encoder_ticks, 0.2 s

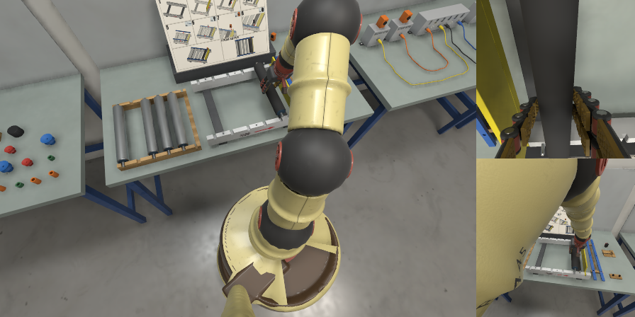R joints 46 14 44 83 32 19 -53, 529 -445 110, 38 -14 -91, 36 93 1, 47. Torso joints 282. Base. Camera 26 144 903, 34 -27 -90, -62 -78 0
2571,2209,2549,2991,2415,2268,1440,47,282,0,0,2048

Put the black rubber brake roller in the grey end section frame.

2570,2215,2542,3003,2429,2256,1427,37,282,0,0,2048
